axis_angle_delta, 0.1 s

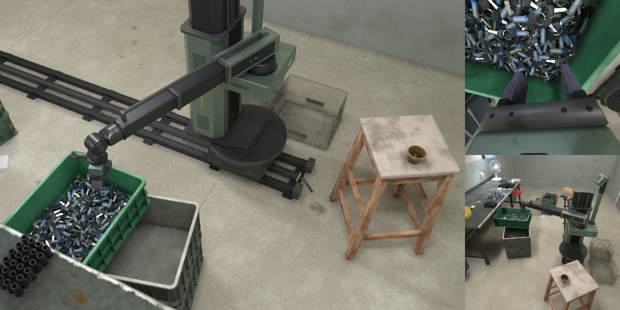R -253 -840 635, -5 -14 -99, -43 90 -10, 61. Camera 703 -1642 2090, -28 59 -75, 90 44 1

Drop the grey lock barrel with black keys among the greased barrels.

position: 0.0 0.0 2.8; rotation: 0.92 -0.39 0.01 0.4
